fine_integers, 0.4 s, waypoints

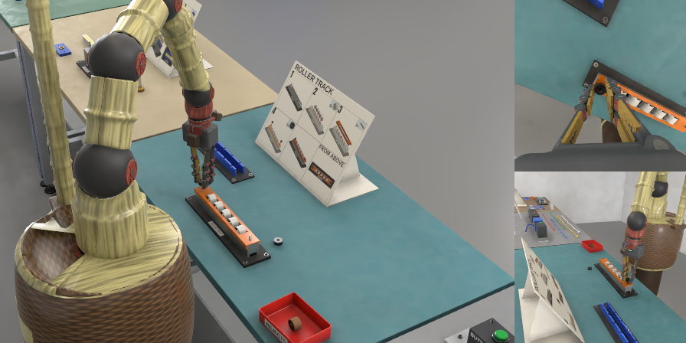R 396 422 90, 0 -1 -100, 58 -81 1, 23. Camera -253 -1412 1372, 34 77 -55, 91 -41 0
39559,42209,8977,29845,9614,25,2258

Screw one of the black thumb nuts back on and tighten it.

39487,42112,7963,30650,6569,-25,1432
